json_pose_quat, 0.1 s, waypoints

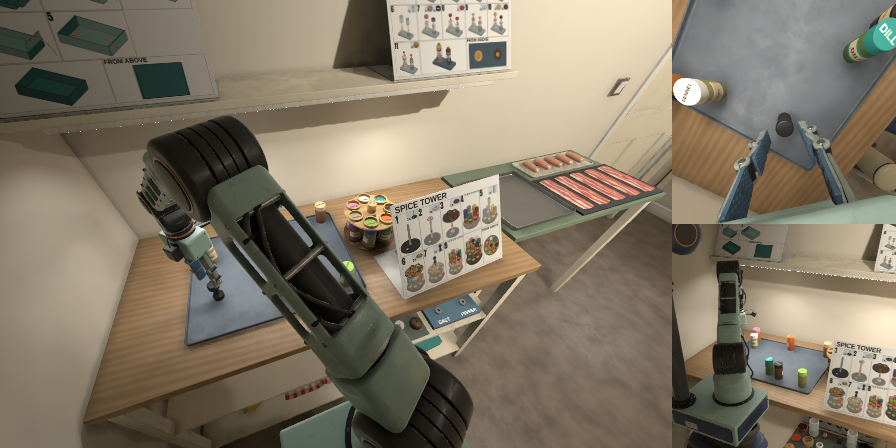R 533 299 971, 0 -1 -100, -71 -71 0, 50. Base. Head -20 43. Camera -2 106 1577, 69 -25 -68, -35 -94 0
{"arm": {"position": [0.533, 0.299, 0.971], "rotation": [0.002, 0.924, -0.383, 0.002], "gripper": 0.050}, "base": [0.000, 0.000, 0.000], "head": [-0.353, 0.745]}

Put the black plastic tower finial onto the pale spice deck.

{"arm": {"position": [0.532, 0.299, 0.961], "gripper": 0.047}, "base": [0.000, -0.001, 0.001], "head": [-0.339, 0.748]}
